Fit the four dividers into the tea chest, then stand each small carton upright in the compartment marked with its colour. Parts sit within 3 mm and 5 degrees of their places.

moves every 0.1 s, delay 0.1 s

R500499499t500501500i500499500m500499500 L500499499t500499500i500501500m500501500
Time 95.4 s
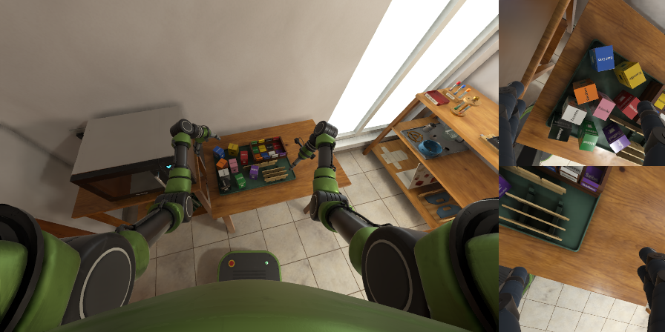C558 R572698382501598522575485564126t500425646i512574647m488574647e567639296 L444692402501599515578489562126t500575645i512426647m488426647e441639296 E499559

R497501499501497499500t500509500i500491500m500491500 L501499498500501500500t500491500i500509500m500509500
R492505498503493497500t500512500i500488500m500488500 L502498497501503500500t500488500i500512500m500512500
R484509497507486493500t500511500i500489500m500489500 L505498494501505500500t500489500i500511500m500511500
R477514496510479490500t500510499i500490499m500490499 L507497492501508500500t500489500i500511500m500511500
R468516493512470486500t500511500i500489500m500489500 L510497489502510500500t500489500i500511500m500511500
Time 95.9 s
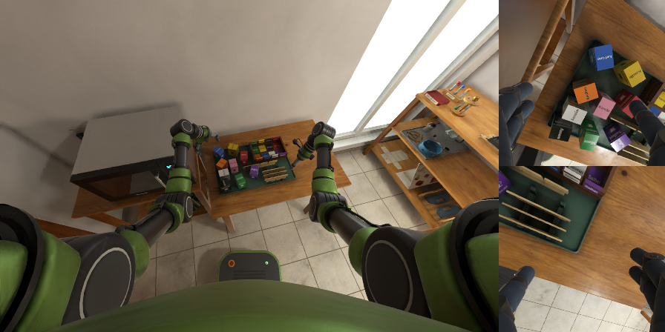C558 R570700382502597524571481568109t500436646i512562647m488562647e566640295 L445692401502599516579489560110t500564646i512437647m488437647e441640295 E499559

R462518490514463484500t500511500i500489500m500489500 L512496487502513500500t500489500i500511500m500511500
R457518486514456481500t500512500i500488500m500488500 L515496486503515500500t500489500i500511500m500511500
R456517482514452480500t500511500i500489500m500489500 L516495485503516500500t500489500i500511500m500511500
R456514478513450479500t500511500i500489500m500489500 L516495485504517500500t500489500i500511500m500511500
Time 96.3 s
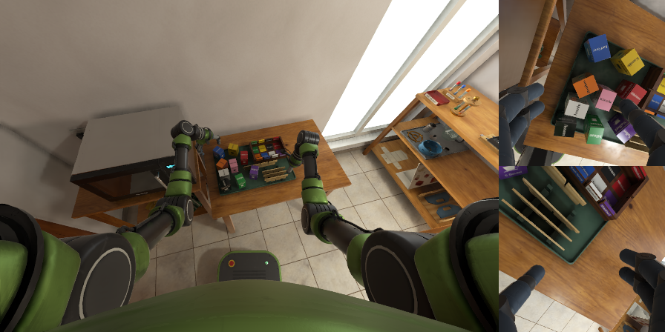C558 R560705381506592539538461584084t500449646i512550647m488550647e559645287 L449691398504598518586488550085t500552646i512450647m488450647e442641293 E499559

R458511475511449479500t500511500i500488500m500488500 L516494484504517499500t500494500i500505500m500505500
R460507471509448478500t500512500i500488500m500488500 L516494484504517499500t500493499i500505499m500505499
R462505468507448477500t500512500i500488500m500488500 L516493485504516499500t500497500i500503500m500503500
R466502465505448476500t500512500i500488500m500488500 L516493485504516499500t500493499i500505499m500505499
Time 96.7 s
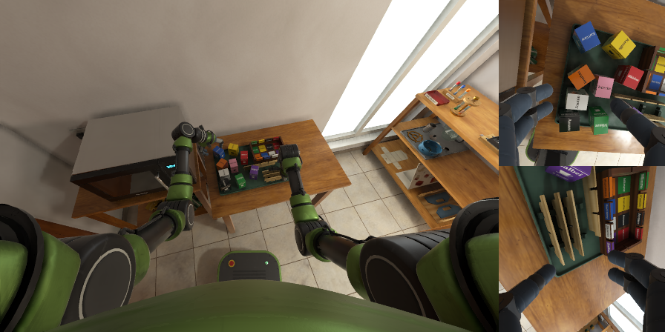C558 R546709374500585553479448583058t500462646i512536647m488536647e554650273 L454690394507597521594486532066t500542646i512459647m488459647e442643290 E499559

R469500462504449475500t500513500i500488500m500488500 L516494485505516499500t500484498i500513499m500513499
R474498460503449473500t500513500i500487500m500487500 L516493484505516498500t500496500i500503500m500503500
R478496459501450472500t500513500i500487500m500487500 L516493484505516498500t500503501i500499501m500499501
R481495459500450472500t500505499i500496499m500496499 L515493482506516498500t500508501
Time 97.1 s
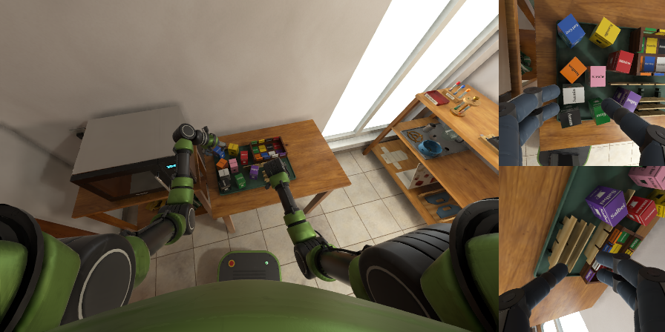C558 R536709363492583555427458553029t500477646i512523647m488523647e554653259 L459688390512596524598484515045t500530644i512468646m488468646e443644287 E499559

R482494459498451472500t500513495i500490496m500490496 L515494479507517499500i500497500m500497500
R481498459495450473500t500504499i500497499m500497499 L514495471509519500500
R477502460492450475500t500510497i500492498m500492498 L512498461512521501500
R474507461488449477500t500512495i500489497m500489497 L511498451514522502500
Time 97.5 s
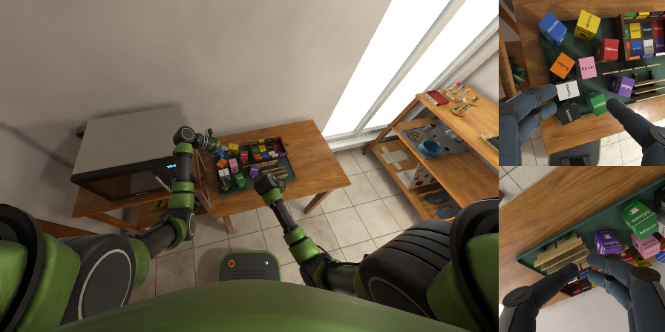C558 R529708351489587549401485505007t500489643i512513645m488513645e558654248 L464686384518594528598482496057t500538646i512463647m488463647e444646283 E499559

R472510461486449478500t500499501i500501501m500501501 L510498443516523503500
R474511462485450479500t500492503i500504502m500504502 L510495438516524503500
R478511464486451479500 L510493436517524503500
R483509468488455480500 L511490440515523502500
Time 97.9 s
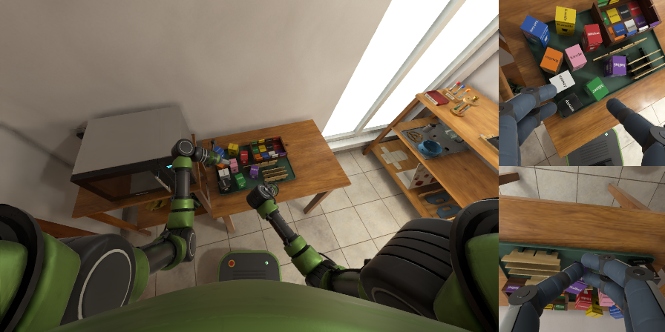C558 R521711338490595530412506452002t500491643i512510645m488510645e561654243 L467685368524589538594488469058t500538646i512463646m488463646e445651267 E499559

R488507473490460481500t500498501 L511489446514520502500
R492505479492468484500 L510489455511516501500
R495503484494475487500 L508491464508513501500
R497502490497483492500 L505493476505508500500
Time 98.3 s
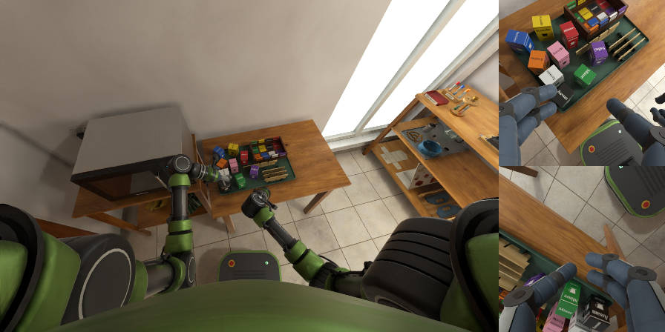C558 R516714329501599516445514418010t500486645i512513646m488513646e563653242 L471682351532583546585497447058t500538646i512463646m488463646e447654251 E499559

L503496486503505500500
R499500497500496498500
hold
R500499499
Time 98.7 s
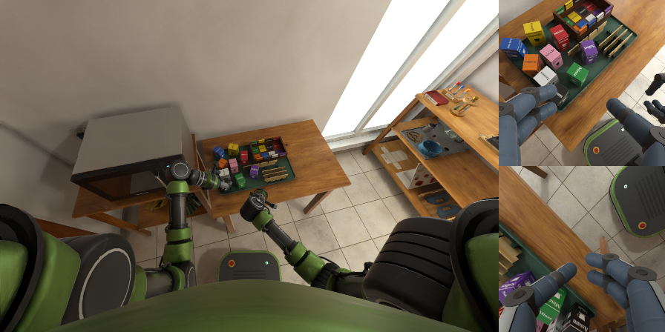C558 R516714327506599514459515410010t500485645i512513646m488513646e564653242 L472680345535581548581500441058t500538646i512463646m488463646e447654245 E499559

hold
L500499499
hold
R501499498 L500499499
L500499498
hold
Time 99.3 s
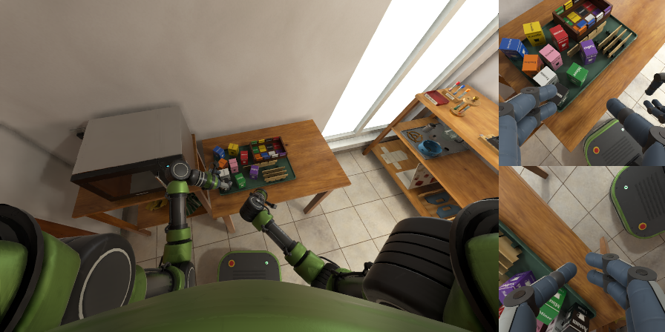C558 R516714327506599514459515410010t500485645i512513646m488513646e564653241 L472680345535581547581500441058t500538646i512463646m488463646e447654245 E499559

hold
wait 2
B501498502
B505493507
B510485514
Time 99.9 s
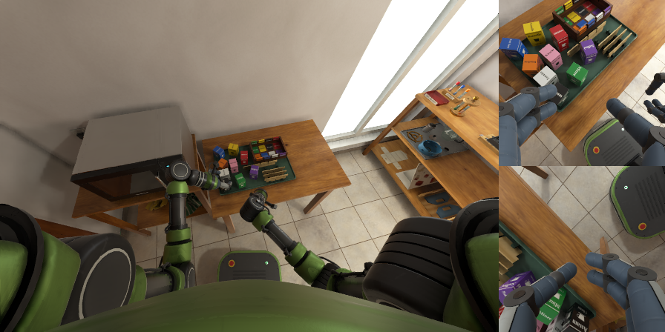C558 R516714327506599514459515410010t500485645i512513646m488513646e565653241 L472680345535581547581500441058t500538646i512463646m488463646e448654245 E499559

B515476522
B519469529
B524462536
B529457541
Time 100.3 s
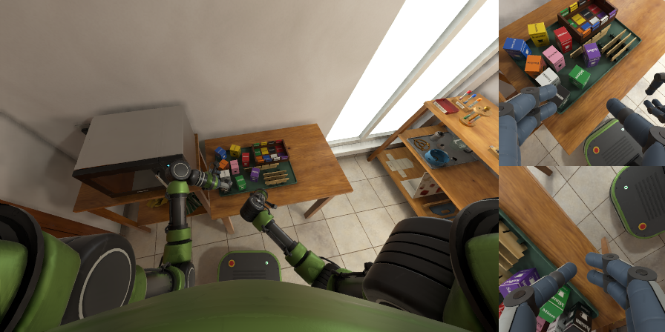C558 R517714327507599514459515410010t500486645i512513646m488513646e566653242 L473680345535581548581500441058t500538646i512463646m488463646e449654246 E499559

B532451547
L500500501 B535447551
B538444555
B540441557
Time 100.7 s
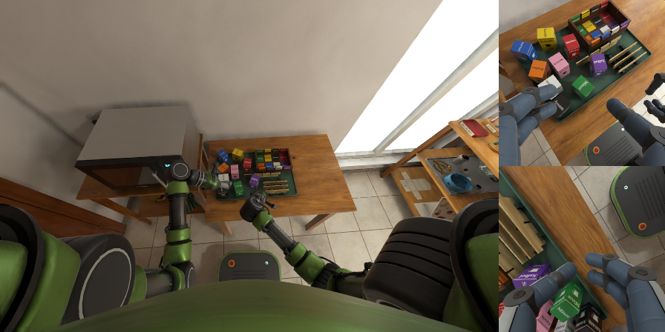C558 R516714327506599514459515410010t500486645i512513646m488513646e565653242 L472680345535581547581500441058t500538646i512463646m488463646e448654245 E499559

B541440559
B542439560
B542439559
B540440558
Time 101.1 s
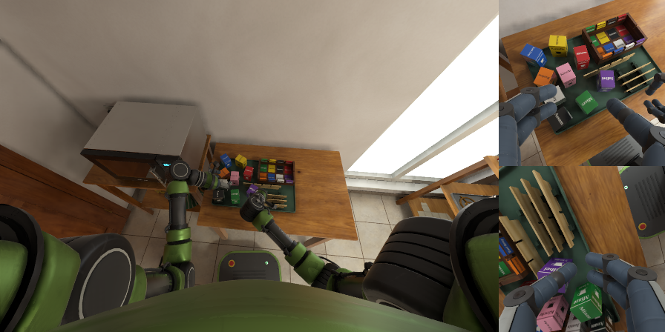C558 R515714327506599514459515410010t500486645i512513646m488513646e564653242 L472680345535581547581500441058t500538646i512463646m488463646e447654245 E499559

B539442556
B537446553
B534450548
B529455543
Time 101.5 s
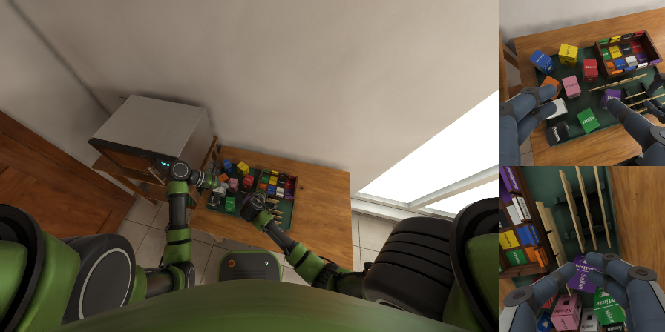C558 R515714327506599514459515410010t500486645i512513646m488513646e564653241 L472680345535581547581500441058t500538646i512463646m488463646e447654245 E499559

R498499498500500500500 B526460538
B521466532
R498499498 B517474526
B512481518
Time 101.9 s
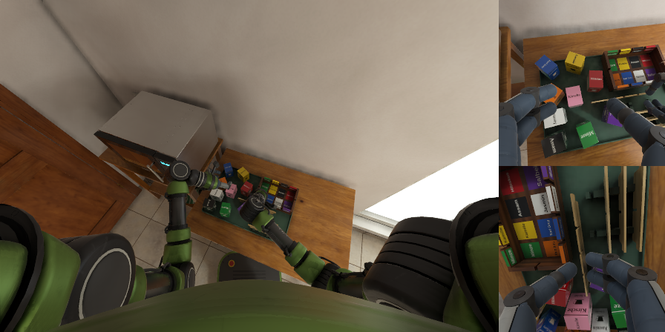C558 R515714326506599513459515410010t500486645i512513646m488513646e564653241 L471680344535581547581500441058t500538646i512463646m488463646e446654244 E499559

B507489511
hold
hold
hold
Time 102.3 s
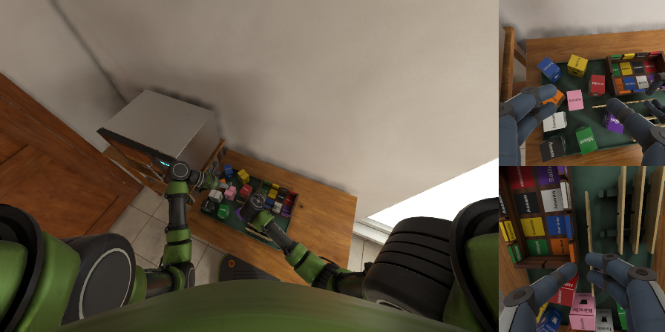C558 R515714326506599513459515410010t500486645i512513646m488513646e563653240 L471680344535581547581500441058t500538646i512463646m488463646e446654244 E499559

hold
hold
hold
hold
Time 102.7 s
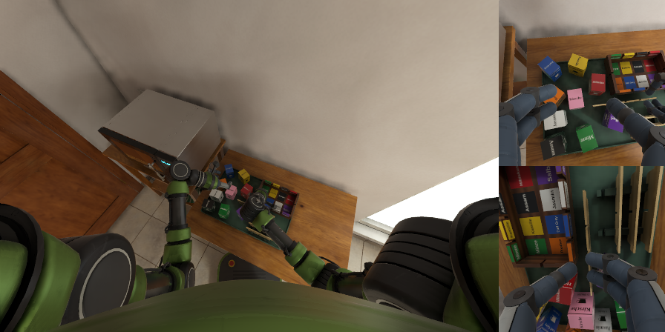C558 R516714327506599514459515410010t500486645i512513646m488513646e565653242 L472680345535581547581500441058t500538646i512463646m488463646e448654245 E499559

hold
hold
hold
E507509
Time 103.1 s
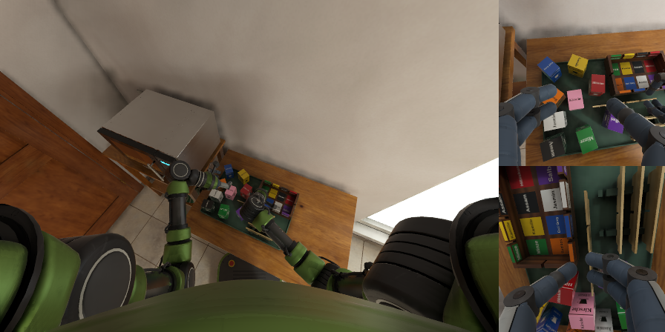C558 R515714327506599513459515410010t500486645i512513646m488513646e564653241 L472680345535581547581500441058t500538646i512463646m488463646e447654245 E499559

E519523
E526532
E522527
hold
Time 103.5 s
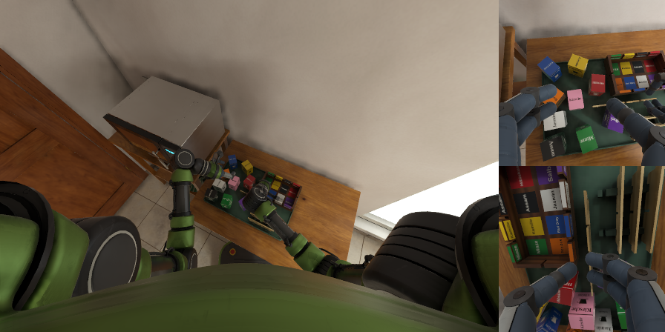C562 R521713327507599513454515412010t500486645i512513646m488513646e565652239 L478679348538581545577500436058t500538646i512463646m488463646e448653249 E502563

hold
hold
hold
hold
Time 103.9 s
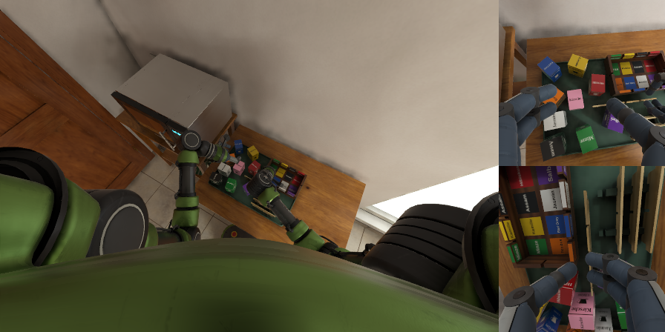C565 R525713327507599513450515415010t500486645i512513646m488513646e565652237 L483679350540581544574500433058t500538646i512463646m488463646e449652253 E505566

hold
R501512499
R502525498
R503540496
R503547496
R503544496
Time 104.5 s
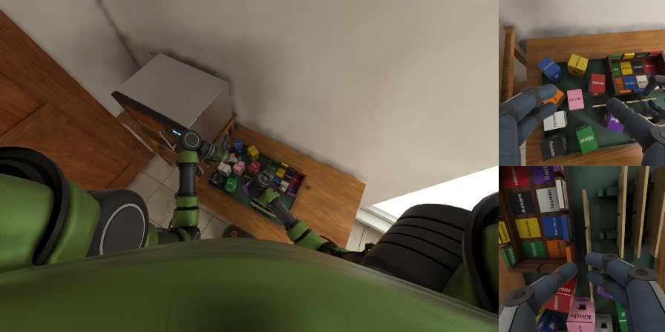C565 R525719327508599513450515415010t500485645i512513646m488513646e564652238 L483679350540581544574500433058t500538646i512463646m488463646e449652253 E505566

R502537497
R502523497
R501512498
hold
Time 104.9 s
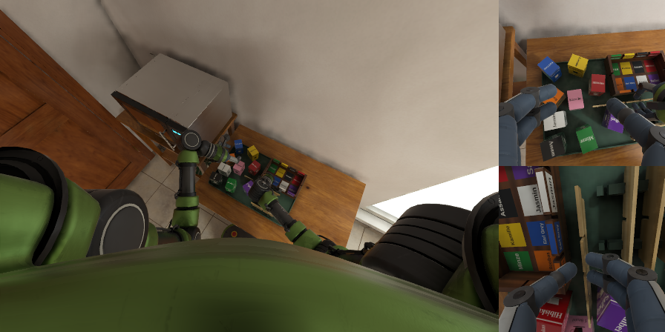C565 R526731326508599513450515415010t500485645i512513646m488513646e563652239 L483679350540581544574500433058t500538646i512463646m488463646e449652253 E505566

hold
hold
R500506499
R500513500
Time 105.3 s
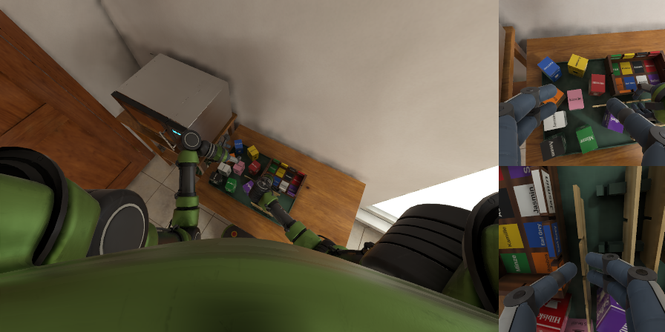C565 R526732326507599513450515415010t500485645i512513646m488513646e563652239 L483679350540581544574500433058t500538646i512463646m488463646e449652253 E505566

R500519500
R500519500
R500514499
hold
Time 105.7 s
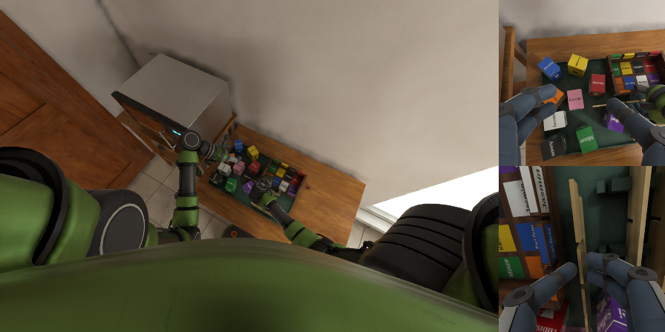C565 R526738326508599513450515415010t500485645i512513646m488513646e562652241 L483679350540581544574500433058t500538646i512463646m488463646e449652253 E505566

R500503499
hold
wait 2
R501499500t500505500i500496500m500496500
hold
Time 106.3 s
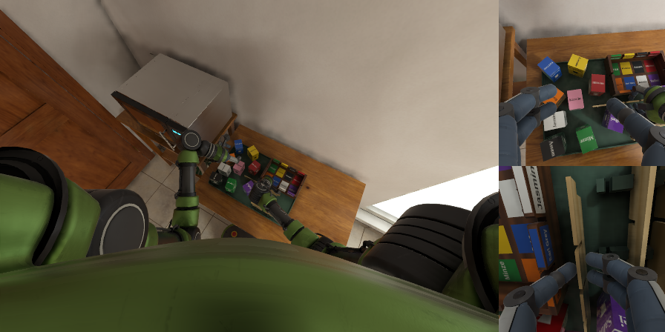C565 R526739326507599513450515415010t500485645i512513646m488513646e561652242 L483679350540581544574500433058t500538646i512463646m488463646e449652253 E505566

R501499500t500505500
R501497500t500505500i500496500m500496500
R501482500t500501500i500496500m500496500
R501464500t500503498i500498499m500498499
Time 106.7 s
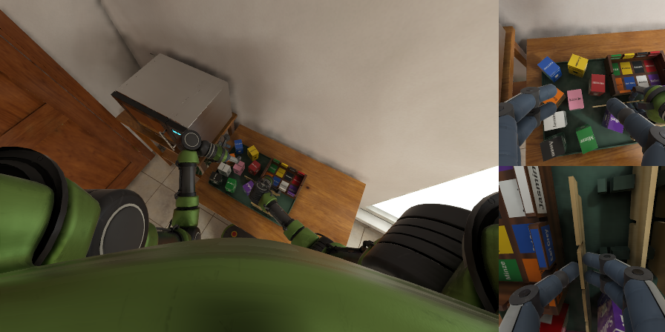C565 R526739326507599513450515415002t500490646i512510646m488510646e561652241 L483679350540581544574500433058t500538646i512463646m488463646e449652253 E505566

R503447500t500509495i500494497m500494497
R508439502499500501500t500515492i500491495m500490495
R523444508496500503500t500515492i500489495m500489494
R541455515492500504500t500514493m500489495
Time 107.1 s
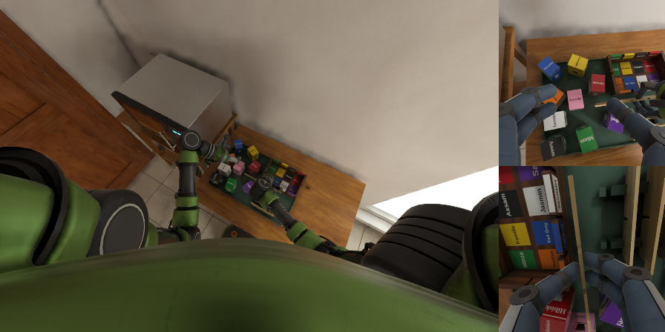C565 R527726327507599513450515415000t500492645i512508646m488509646e564652238 L483679350540581544574500433058t500538646i512463646m488463646e449652253 E505566

R557472523489500506500
R565487527487500507500t500513494
R566501527487500507500
R561511525489500506500
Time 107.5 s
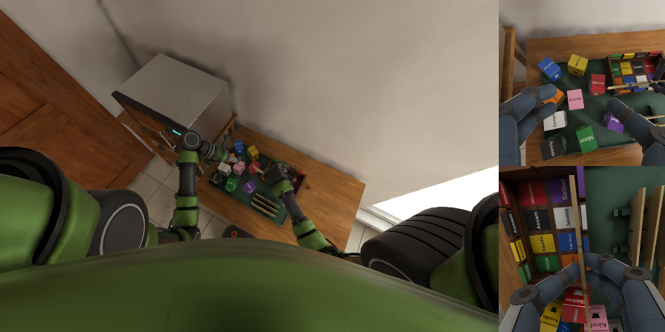C565 R541715333501600502449502414000t500492644i512508646m488508646e562652236 L483679350540581544574500433058t500538646i512463646m488463646e449652253 E505566

R545522517492500504500
R527528510
R512523503
R504514500
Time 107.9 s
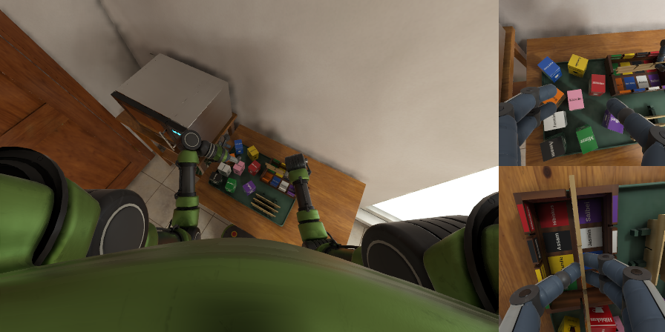C565 R557720339495599491450490414000t500492644i512508646m488508646e559652243 L483679349540581544574500433058t500538646i512463646m488463646e448652252 E505566

hold
hold
R500500499
hold
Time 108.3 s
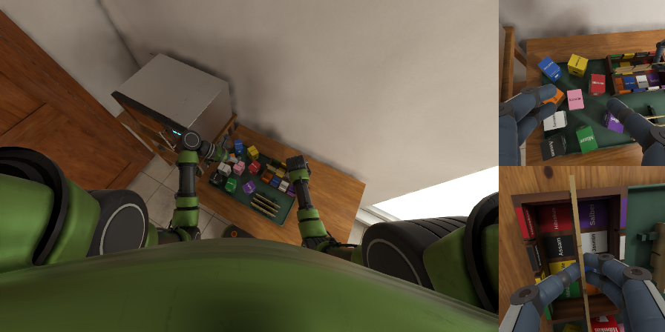C565 R558724339495599491450490414000t500492644i512508646m488508646e559652244 L483679350540581544574500433058t500538646i512463646m488463646e449652253 E505566

R500499499
R500496500499501499500
R500497500499502498500
R499499500
R499504499
R499506499
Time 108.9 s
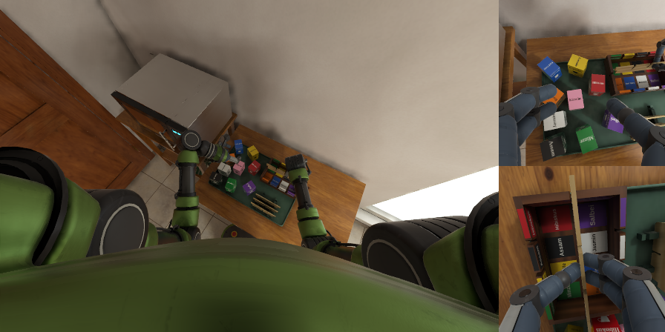C565 R558723340497599490448490415000t500492644i512508646m488508646e558652245 L483679350540581544574500433058t500538646i512463646m488463646e448652253 E505566

R500507499
R500507499
R500507499
R500508499
